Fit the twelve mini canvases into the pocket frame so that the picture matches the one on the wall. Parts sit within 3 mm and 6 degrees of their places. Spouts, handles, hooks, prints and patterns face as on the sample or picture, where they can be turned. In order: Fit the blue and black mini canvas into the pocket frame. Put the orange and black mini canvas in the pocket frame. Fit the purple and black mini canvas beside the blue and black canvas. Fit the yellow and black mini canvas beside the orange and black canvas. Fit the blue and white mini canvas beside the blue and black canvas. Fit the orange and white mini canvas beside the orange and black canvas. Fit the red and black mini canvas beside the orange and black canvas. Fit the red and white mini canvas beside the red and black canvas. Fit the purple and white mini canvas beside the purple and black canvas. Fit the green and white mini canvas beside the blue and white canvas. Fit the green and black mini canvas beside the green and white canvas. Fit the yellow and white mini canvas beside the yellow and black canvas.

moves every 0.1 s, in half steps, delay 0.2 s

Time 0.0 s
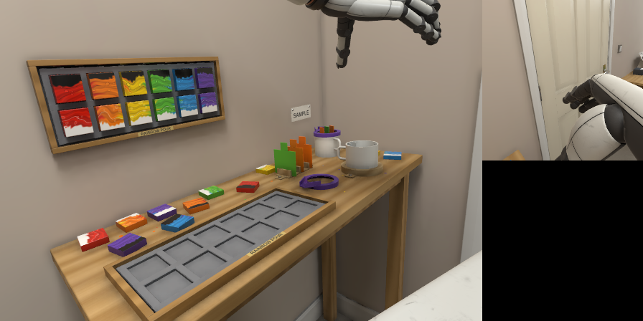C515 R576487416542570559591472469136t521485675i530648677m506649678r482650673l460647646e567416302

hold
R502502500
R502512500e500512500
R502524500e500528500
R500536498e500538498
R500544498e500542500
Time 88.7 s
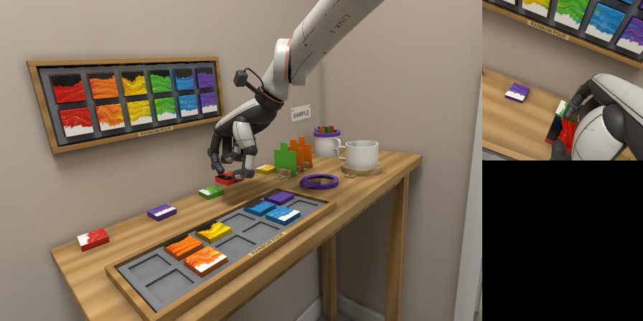C515 R486552411477596483440500580026t524533655i524597656m509563590r486560580l469560572e565458309

R481498457500528498500
R482500461500526500500
R482500461500526500500
R484498460500526500500
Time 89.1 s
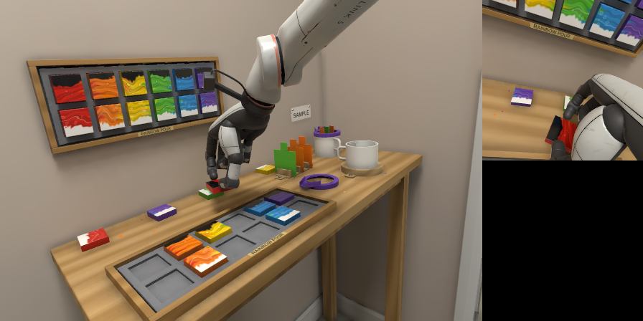C515 R482552400474596489461500592026t524533655i524597656m509564589r485561580l469560572e569457297

R482498459498528500500
R482500459498528498500
R481500457500530498500
R479500453500534500500
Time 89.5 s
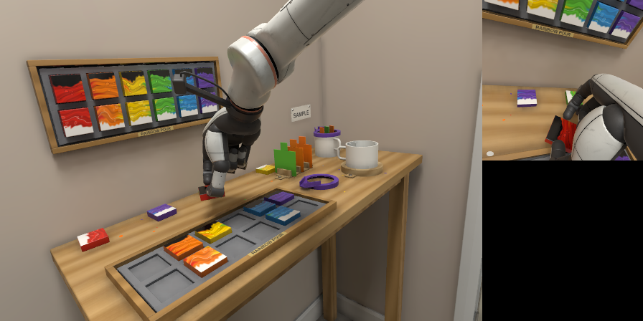C515 R478552392472596494480500598026t524533655i524597656m509564589r485561580l469560572e573457292

R476500450498536500500
R476498448498536498500
R476498448500536498500
R475500446500536500500
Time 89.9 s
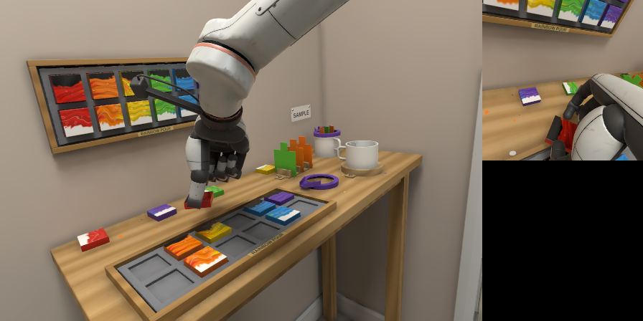C515 R473552382472596501505500600026t524533655i524597656m509564589r485561580l469560572e574457291

R475502446498536500500
R475502444496538499500
R472502442496538499500
R472502442496538499500
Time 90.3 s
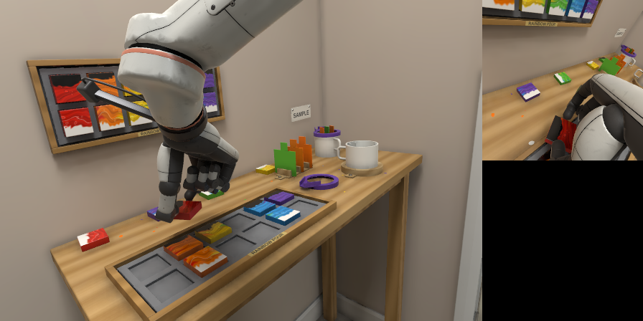C515 R468552371473596510532499595026t524533655i524597656m509564589r485561580l469560572e569457294

R473506444496538499500
R473512444496538499500
R478526451498534498500
R482538461498526498500
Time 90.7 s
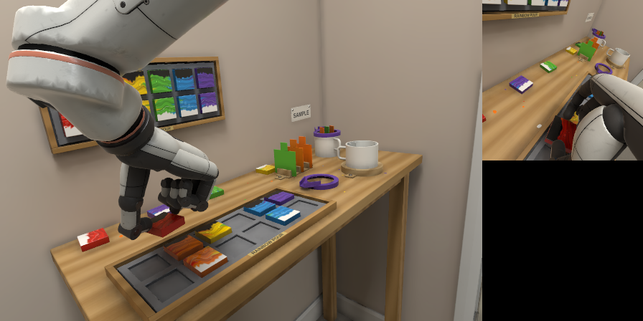C515 R462552359477596517558500581026t524533655i524597656m509564589r485561580l469560572e557458296

R490536478496516501500
R498522490496506501500
R504510497
hold
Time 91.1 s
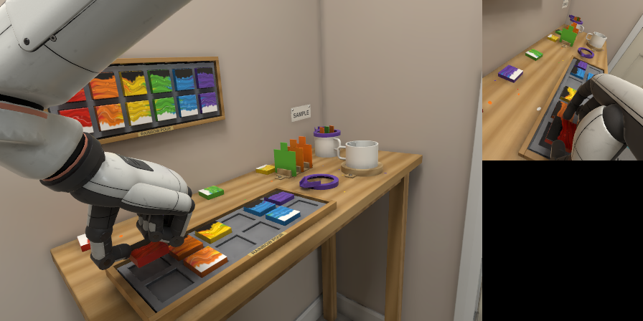C515 R458558350481596521573499568026t524533655i524597656m509564589r485561580l469560572e545461297

R502500502
hold
hold
hold
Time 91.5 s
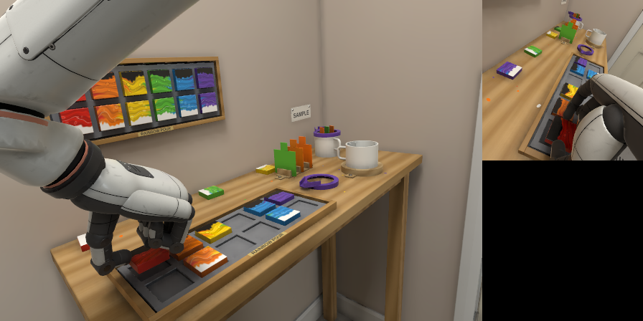C515 R458560350481596520574500568026t524533655i524597656m509564589r485561580l469560572e544461297

hold
hold
R504500501
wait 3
R497508507490500500500
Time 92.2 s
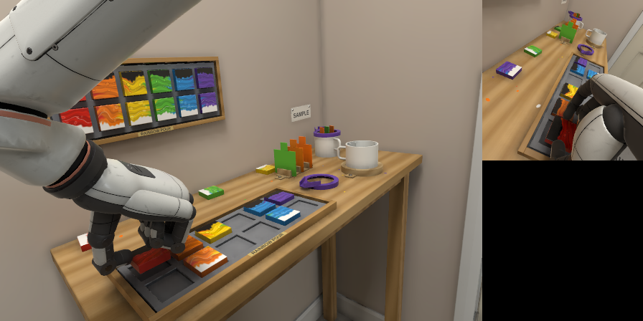C515 R458560350481596520574500568026t524533655i524597656m509564589r485561580l469560572e544461297

R494518513482500500500
R498518513482498500500
R501512506488498500500
R501506506496500501500
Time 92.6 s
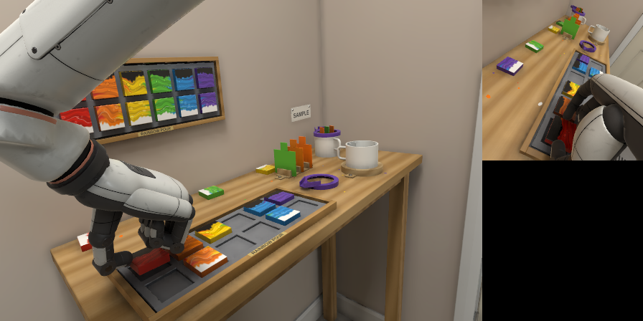C515 R457562351482597513574504568026t524533655i524597656m509564589r485561580l469560572e543462299

R499504506504500499500
R500504500516500499500
R501506496524500499500
R501504496518500500500
